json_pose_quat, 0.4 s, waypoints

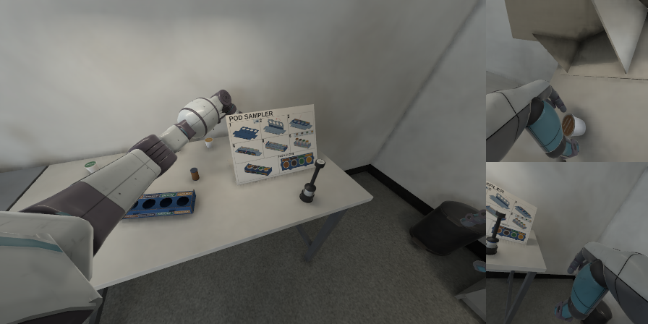R 635 -339 168, 34 17 -92, 91 19 37, 49, tips 22 11 153, 22 105 155, 9 54 93. L 970 449 50, 36 10 -93, -32 95 -2, 46, tips 21 -13 153, 21 -103 154, 8 -55 93. Base. Head 30 40. Camera 227 43 545, 66 38 -64, 50 -87 0
{"right": {"position": [0.635, -0.339, 0.168], "rotation": [0.084, 0.609, 0.768, 0.177], "gripper": 0.049, "thumb": [0.022, 0.011, 0.153], "index": [0.022, 0.105, 0.155], "middle": [0.009, 0.054, 0.093]}, "left": {"position": [0.970, 0.449, 0.050], "rotation": [0.188, -0.162, 0.968, 0.022], "gripper": 0.046, "thumb": [0.021, -0.013, 0.153], "index": [0.021, -0.103, 0.154], "middle": [0.008, -0.055, 0.093]}, "base": [0.000, 0.000, 0.000], "head": [0.522, 0.698]}

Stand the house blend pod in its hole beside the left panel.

{"right": {"position": [0.634, -0.340, 0.168], "rotation": [0.084, 0.609, 0.768, 0.178]}, "left": {"position": [0.969, 0.450, 0.049], "rotation": [0.189, -0.162, 0.968, 0.023], "thumb": [0.021, -0.014, 0.153], "index": [0.021, -0.102, 0.154], "middle": [0.008, -0.054, 0.094]}}
